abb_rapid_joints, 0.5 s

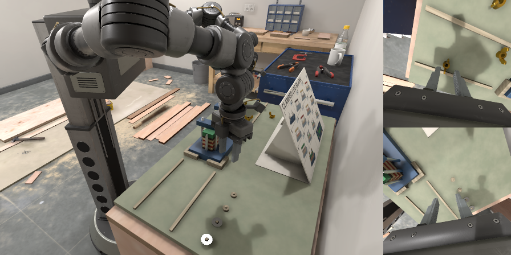R joints 114 39 -127 102 -66 14 -74, 529 -331 185, 0 1 -100, 69 -72 -1, 41. L joints 96 25 -126 70 -60 15 -59, 621 305 79, 0 0 -100, -30 -96 0, 32. Torso joints 779. Base. Camera 498 -843 600, -12 83 -54, 99 13 -2
T_ROB_R: MoveAbsJ [113.9,39.1,-126.6,101.7,-65.6,14.0,-74.2], vmax, fine, tool0;
T_ROB_R: g_MoveTo 40.8;
T_ROB_L: MoveAbsJ [96.1,25.1,-125.5,70.5,-60.2,15.4,-59.4], vmax, fine, tool0;
T_ROB_L: g_MoveTo 31.6;
Set_torso [779.3];
Set_base [0.0,0.0,0.0];

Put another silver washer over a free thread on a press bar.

T_ROB_R: MoveAbsJ [102.5,52.5,-125.3,93.7,-64.0,6.1,-99.7], vmax, fine, tool0;
T_ROB_R: g_MoveTo 41.4;
T_ROB_L: MoveAbsJ [96.0,25.1,-125.6,70.3,-60.1,15.5,-59.5], vmax, fine, tool0;
